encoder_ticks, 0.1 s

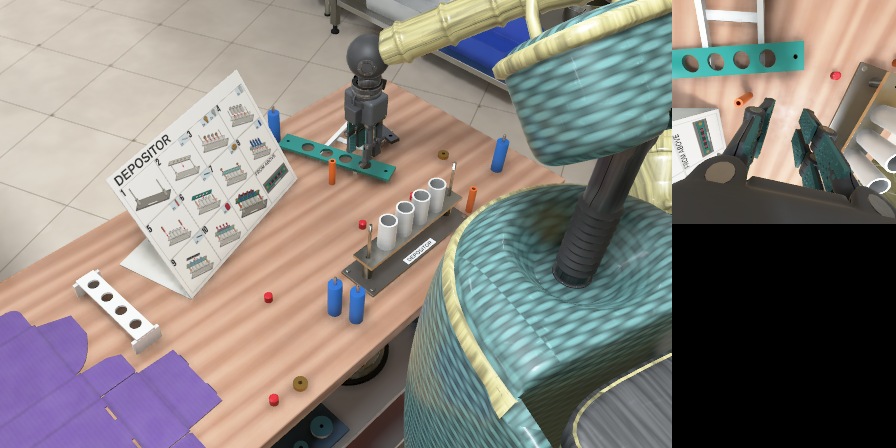R joints 119 31 48 103 -70 -61 -51, 745 -127 152, 0 -1 -100, -95 -32 0, 35. Torso joints 661. Base. Camera -257 457 1106, 62 -32 -72, -45 -90 2
3397,2398,2593,3219,1253,1353,1468,35,661,0,0,2048

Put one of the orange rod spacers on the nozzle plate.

3358,2354,2606,3141,1264,1356,1445,35,660,0,0,2048
